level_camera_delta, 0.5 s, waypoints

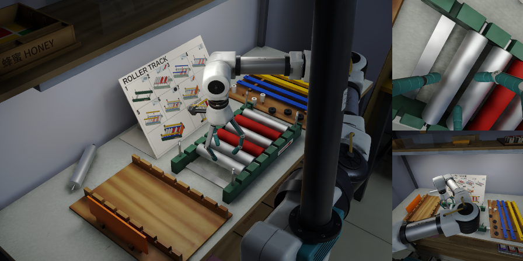R 76 919 1089, 8 99 11, 63 -14 76, 61, tips 0 -37 200, 32 18 200, -32 18 200. Base. Camera 1815, -1 61 79, 100 1 0

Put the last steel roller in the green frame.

R435424499500516508499t500500500i500500499m500500500 B500500500
